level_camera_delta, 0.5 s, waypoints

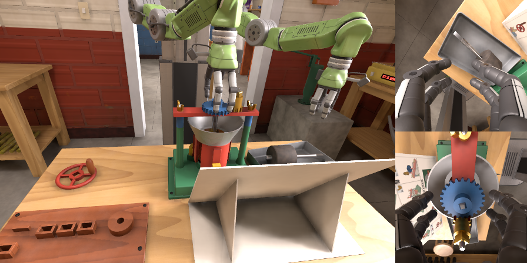R 67 207 537, 0 100 0, -18 0 98, 90, tips 19 -53 146, 18 53 146, -18 53 146, -18 -52 146. L 442 271 640, 0 100 0, -67 0 -74, 32, tips 19 24 146, 18 -24 147, -18 -24 147, -18 24 146. Base. Camera 490, 3 50 86, 100 -5 0

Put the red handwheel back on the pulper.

R500489499500504500501t500500500i500500500m500499500r500500500 L500500500500500500501t500500500i500500500m500500500r500500500
